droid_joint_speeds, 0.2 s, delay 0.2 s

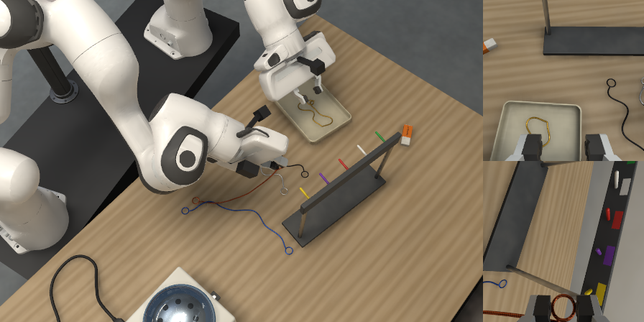R joints 105 49 -85 136 -41 -33 -184, 575 -18 213, 80 27 -53, 53 8 84, 19. L joints 97 -50 -93 147 -135 28 -92, 540 220 150, 71 -28 -64, -37 -93 0, 33. Camera 782 -449 1162, -26 37 -89, 86 51 -4

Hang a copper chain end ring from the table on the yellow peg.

[-0.34, -0.17, 0.27, -0.13, 0.05, 0.03, -0.44, 0.84, 0.00, 0.00, 0.00, 0.00, 0.00, 0.00, 0.00, 0.59]
